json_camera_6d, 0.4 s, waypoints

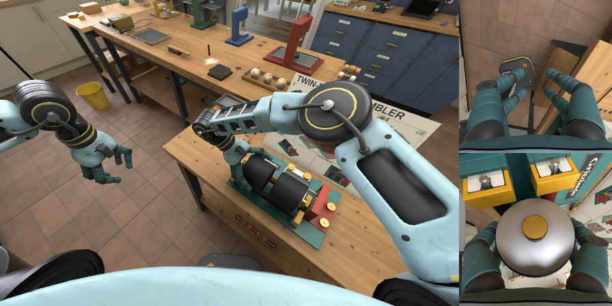R 86 60 549, 67 64 39, 60 -77 23, 108, tips 18 -62 131, 19 62 131, -19 61 131, -19 -61 131. L -314 47 465, 0 58 81, 34 -76 55, 30, tips 19 23 131, 19 -23 131, -19 -23 131, -19 23 131. Base. Camera 581, 0 -58 -81
{"right": {"position": [0.086, 0.060, 0.549], "rotation": [-0.441, -0.079, 0.894, 0.600, -0.766, 0.228], "gripper": 0.108, "thumb": [0.018, -0.062, 0.131], "index": [0.019, 0.062, 0.131], "middle": [-0.019, 0.061, 0.131], "ring": [-0.019, -0.061, 0.131]}, "left": {"position": [-0.314, 0.047, 0.465], "rotation": [-0.940, -0.276, 0.199, 0.340, -0.764, 0.548], "gripper": 0.030, "thumb": [0.019, 0.023, 0.131], "index": [0.019, -0.023, 0.131], "middle": [-0.019, -0.023, 0.131], "ring": [-0.019, 0.023, 0.131]}, "base": [0.000, 0.000, 0.000]}

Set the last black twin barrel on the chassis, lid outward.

{"right": {"position": [0.085, 0.047, 0.530], "rotation": [-0.441, -0.079, 0.894, 0.600, -0.766, 0.228], "gripper": 0.104, "thumb": [0.018, -0.061, 0.131], "index": [0.019, 0.061, 0.131], "middle": [-0.019, 0.060, 0.132], "ring": [-0.019, -0.060, 0.131]}, "left": {"position": [-0.314, 0.048, 0.464], "rotation": [-0.940, -0.276, 0.198, 0.340, -0.764, 0.548], "gripper": 0.030, "thumb": [0.019, 0.023, 0.131], "index": [0.019, -0.024, 0.131], "middle": [-0.019, -0.023, 0.131], "ring": [-0.019, 0.023, 0.131]}, "base": [0.000, 0.000, 0.000]}
